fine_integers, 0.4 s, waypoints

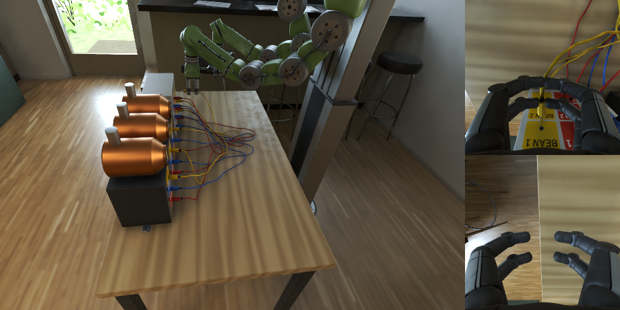R 388 -377 100, 0 0 -100, -2 100 0, 34, tips 19 -25 131, 18 25 131, -18 25 131, -18 -25 131. L 533 -104 128, 2 0 -100, -1 100 0, 0, tips 17 8 131, 18 -4 130, -18 -12 129, -18 11 129. Base. Camera 513 970 672, -14 -74 -66, -99 13 6
38827,-37742,9989,298,-31384,-25,3356,1870,-2456,13056,1842,2500,13058,-1842,2477,13055,-1842,-2463,13070,53280,-10440,12826,-206,31170,23,0,1709,840,13083,1842,-387,13047,-1842,-1157,12870,-1842,1084,12863,0,0,0

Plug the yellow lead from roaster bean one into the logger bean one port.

38822,-37729,9996,298,-31380,-2,3355,1787,-2518,13060,1842,2498,13053,-1842,2532,13036,-1842,-2514,13060,54351,-10415,12829,-349,31190,38,0,1879,-1280,11240,1842,2603,10151,-1842,1764,10548,-1842,-1869,10552,4,-16,0
